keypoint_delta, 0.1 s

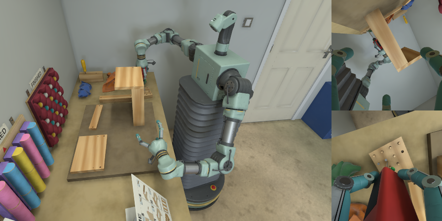R -131 736 1324, 6 100 3, -58 6 -81, 38, tips 0 -23 146, 26 15 146, -24 13 146. L -32 729 713, -37 3 93, -93 -1 -37, 128, tips 0 72 146, 62 -36 147, -62 -37 147. Base. Camera 900, 4 63 78, 100 -6 0

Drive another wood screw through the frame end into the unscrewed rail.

R501501500491500488508498512t500537476i455474464m543476465 L500500500496500498504500502i501499500m500500500 B500500500
